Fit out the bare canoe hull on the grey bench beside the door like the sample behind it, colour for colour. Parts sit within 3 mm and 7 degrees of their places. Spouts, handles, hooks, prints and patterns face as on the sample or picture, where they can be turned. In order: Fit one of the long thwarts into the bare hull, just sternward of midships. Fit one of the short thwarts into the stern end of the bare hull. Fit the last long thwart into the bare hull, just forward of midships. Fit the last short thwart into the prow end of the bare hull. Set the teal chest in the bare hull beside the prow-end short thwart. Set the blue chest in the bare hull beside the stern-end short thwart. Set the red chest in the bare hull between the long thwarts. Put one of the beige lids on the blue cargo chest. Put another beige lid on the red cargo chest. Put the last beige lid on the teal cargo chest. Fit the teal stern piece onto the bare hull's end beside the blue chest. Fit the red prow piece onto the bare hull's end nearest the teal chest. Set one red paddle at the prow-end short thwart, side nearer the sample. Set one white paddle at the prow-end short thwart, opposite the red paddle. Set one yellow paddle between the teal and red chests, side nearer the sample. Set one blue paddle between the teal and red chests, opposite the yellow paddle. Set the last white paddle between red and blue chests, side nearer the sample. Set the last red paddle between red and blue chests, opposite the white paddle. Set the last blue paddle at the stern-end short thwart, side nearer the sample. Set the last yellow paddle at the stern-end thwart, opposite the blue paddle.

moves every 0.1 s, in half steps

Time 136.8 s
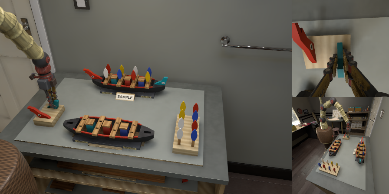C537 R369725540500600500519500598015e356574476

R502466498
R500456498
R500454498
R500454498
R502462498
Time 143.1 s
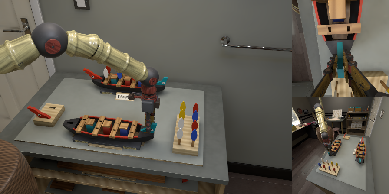C537 R502715479500600500519500598014e423588441

R498510498
R498508498
R496508498
R496508498
R496512498
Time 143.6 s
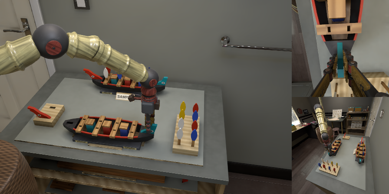C537 R502717479500600500519500598014e424589441

R498496498
hold
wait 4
R498496498500500500515
hold
hold
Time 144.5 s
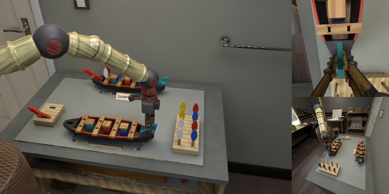C537 R502717479500600500519501598014e424589441

hold
hold
R496496498
R496496498
hold
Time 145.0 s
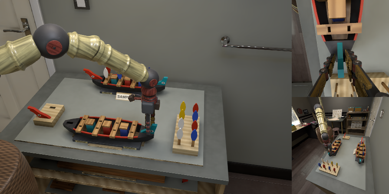C537 R502717479500600500519500598030e424589441

hold
R498480498
R498460498
R492436500502494500500
R482426503500486500500
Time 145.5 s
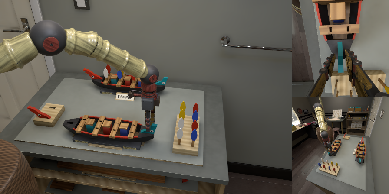C537 R502710479500600500517500599030e421584440

R466436509500476500500
R448462514500468500500
R439480516500464502500
R439482516500462502500
R437484516500462502500
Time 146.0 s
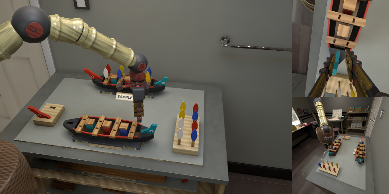C537 R489700483500600500488500599030e411574440

R437486516500462500500
R439488516500462500500
R437490516500462502500
R437492516500462502500
R437492516500462500500
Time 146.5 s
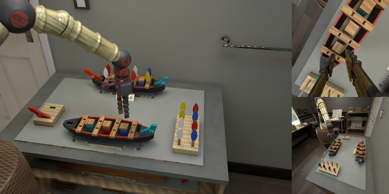C537 R473698488500600500454500589030e401567441

R436492514500464500500
R437492516500464502500
R437492516500462502500
R437494516500462502500
R437496516502462502500
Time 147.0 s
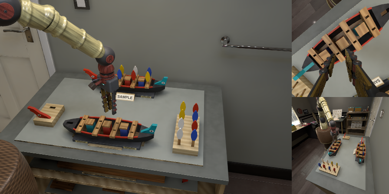C537 R456697492500600499426500567030e392561442

R437496516502462500500
R437496516500462500500
R437494516500462502500
R437496516500462502500
R437498516500464500500
